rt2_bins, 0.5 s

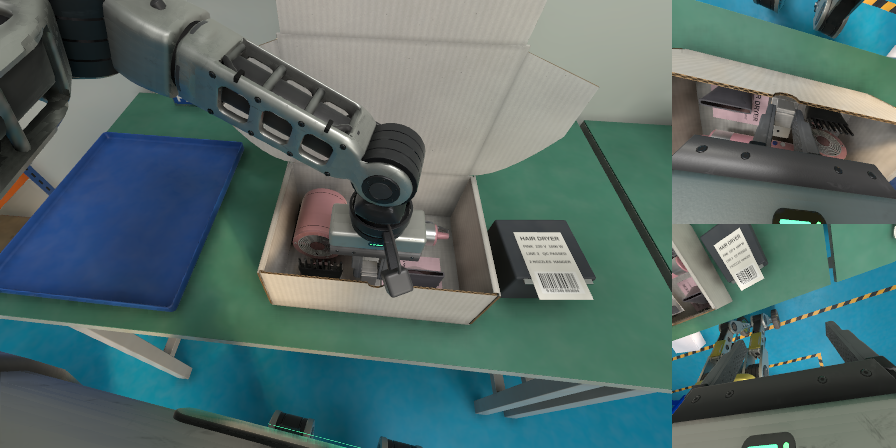R 280 -340 299, 0 0 -100, 0 -100 0, 110. L 337 13 79, 0 0 -100, -11 99 0, 24. Base. Head 12 54. Camera 112 15 496, 57 12 -81, 21 -98 0

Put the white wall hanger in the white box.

0 128 128 128 128 128 128 0 128 128 97 128 128 128 207 128 128 128 128 128
